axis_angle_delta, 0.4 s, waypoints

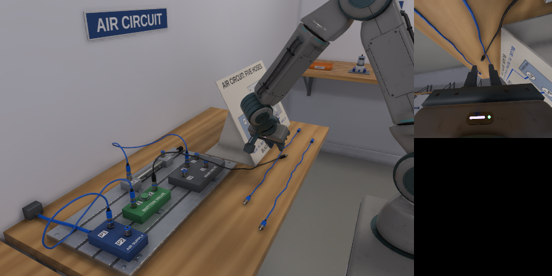R 442 -204 73, -9 -66 -74, 99 -15 1, 26. Base. Camera 185 715 516, 44 -80 -41, -87 -49 0

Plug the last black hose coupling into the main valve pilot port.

position: -0.5 -1.0 -1.1; rotation: -0.66 0.17 0.73 4.7
base: 0.0 0.0 0.0
